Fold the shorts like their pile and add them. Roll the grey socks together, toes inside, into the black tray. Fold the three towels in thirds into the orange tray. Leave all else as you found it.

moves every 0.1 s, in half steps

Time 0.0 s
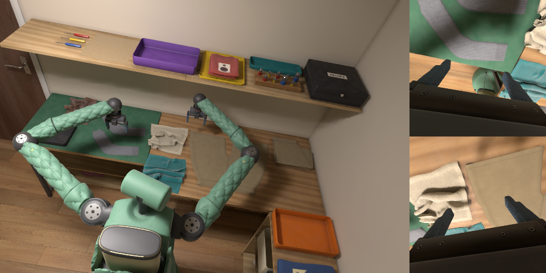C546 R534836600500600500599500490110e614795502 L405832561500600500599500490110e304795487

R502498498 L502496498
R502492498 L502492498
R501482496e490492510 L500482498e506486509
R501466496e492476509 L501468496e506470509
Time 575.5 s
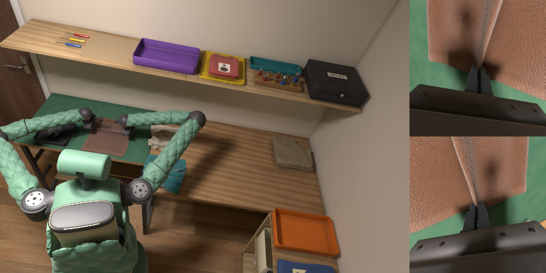C546 R416877594503595530510469595004e531782551 L350877601503595530490531405004e247817508

hold
hold
R500496498500500500530 L498496498502500500530
hold
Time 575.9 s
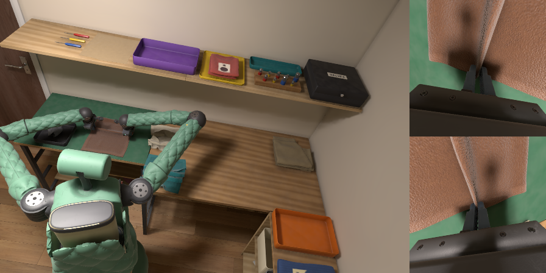C546 R416877594503595530510469595004e531782551 L350877601503595531490531406021e247817508

hold
hold
L498498498
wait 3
R499498496
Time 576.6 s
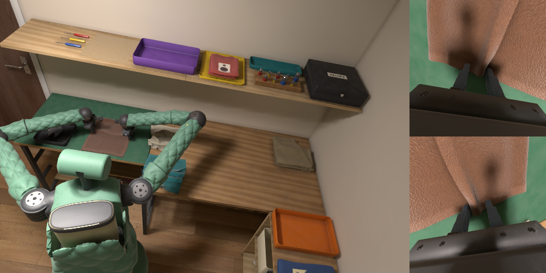C546 R416877594503595530510470595034e531782551 L349877601503595531490531405034e247817507

R499498494 L499496494
R499496494 L500496492
R498494491 L498496491
R498496491 L498496491
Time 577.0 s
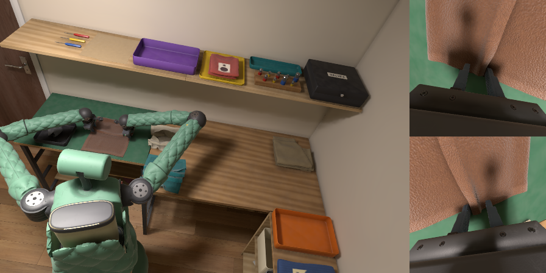C546 R416877593503595530510470595034e531782551 L349877600503595531490531405034e247817507

R498496491 L498496491
R500494492 L500496492
R500494492e491496506 L500494492
R500494492 L500494492
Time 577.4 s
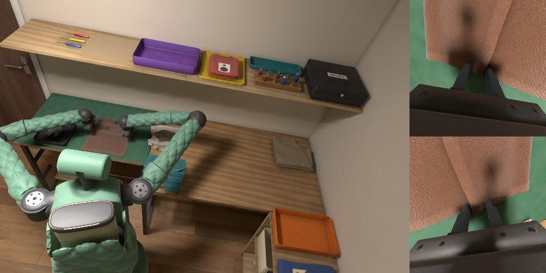C546 R416877591503595530510470595034e531781551 L349876598503595531490531405034e246816506

R498494491 L498494491
R498494491 L498496491498500500500
R498492491498500500500 L500492492496500501500
R498490491494500501500 L500490492494500501500
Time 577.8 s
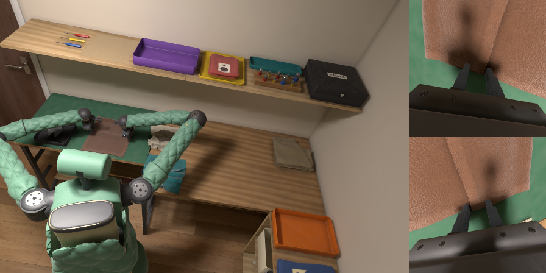C546 R416876590503595530510470595034e531780550 L349876597503595530490530405034e246816506

R500486492494500501500 L500486492494500501500
R500482492494500501500 L498482491494500501500
R498480489492500500500 L498478489492500500500
R498478491492500500500 L498478489492500500500
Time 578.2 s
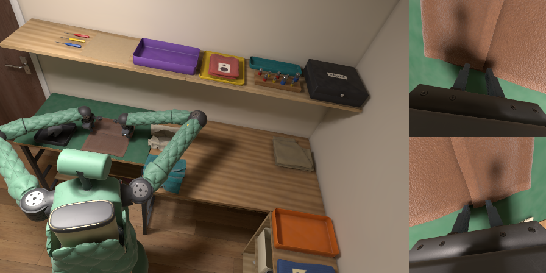C546 R416873588502597524510476596034e532779550 L349873595502597524490524404034e246814507

R498474491494500501500 L500474492494500501500
R500472492494500501500 L500472492494500501500
R500472492494500501500 L498472491494500501500
R497476493494500501500 L497478493494500501500
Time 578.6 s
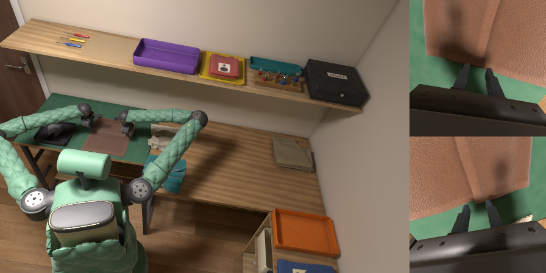C546 R416868587502598519510481598034e533778548 L349868594501598519490519402034e247811507

R497482493496500499500e489494504 L499484496496500499500
R499488496 L499488496
hold
hold
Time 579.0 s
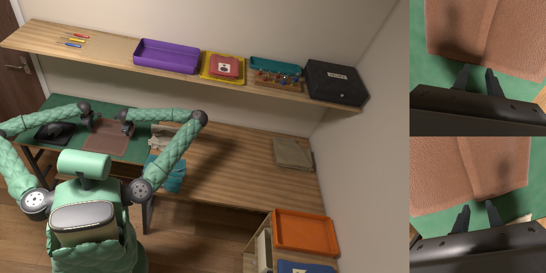C546 R416865587502598518510482598034e533777548 L349865593502598518490518402034e247811507

hold
R498498489498500500500 L498498491498500500500
R496498479 L495500481
R494500464498500502500 L494500464498500502500e491504492
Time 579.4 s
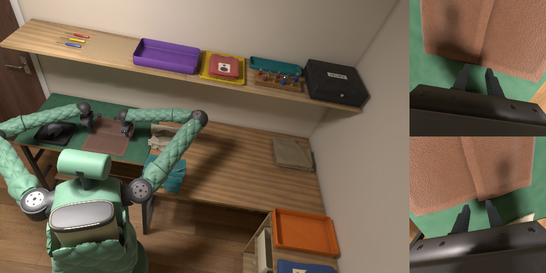C546 R415866585502599517510483598034e533777548 L348866592502599517490517402034e247811506

R491502450496500501500 L491502450496500501500e486498485
R490504435494500501500 L492504435494500501500
R489506429494500499500e490502508 L491506429494500501500
R489504427494500501500e488496508 L489504427494500499500
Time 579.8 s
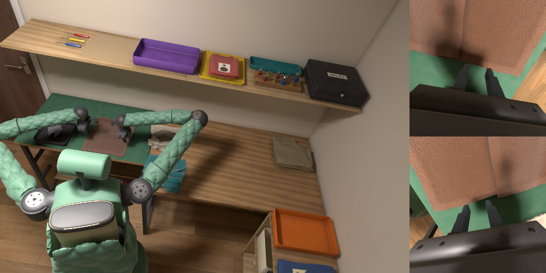C546 R413867570501599513510487599034e533777548 L347867577501599513490513401034e242810501

R489504427494500501500e488500508 L489506429494500499500
R489506427494500501500e486504510 L487506428494500501500
R489506427492500500500e484502511 L489504429492500500500
R492504433 L490504435492500500500
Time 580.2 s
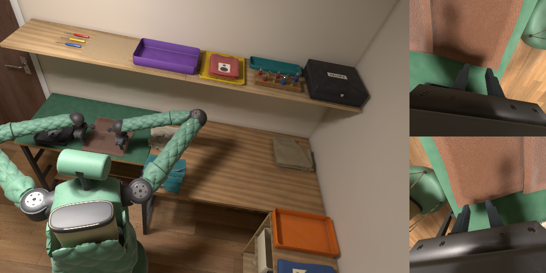C546 R411869555501600508510492599034e531776548 L344869562501600508490508401034e236810494

R493504442494500499500 L492504444494500501500
R494502458 L496502458
R497500475498500502500 L497500475
R500498488 L498498487
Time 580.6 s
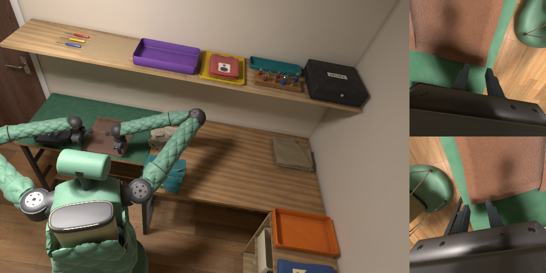C546 R410870547500600506510494599034e530776550 L343870554501600506490506401034e233811490

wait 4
L500498498
hold
L502498498
hold
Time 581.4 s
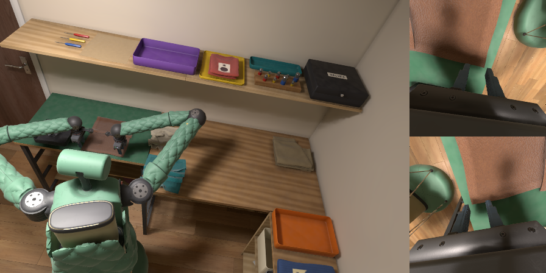C546 R410870547500600505510495599034e530776549 L343870554501600506490506401034e233811490

L500498500
hold
R498498498 L500498498
R498500498 L501500496
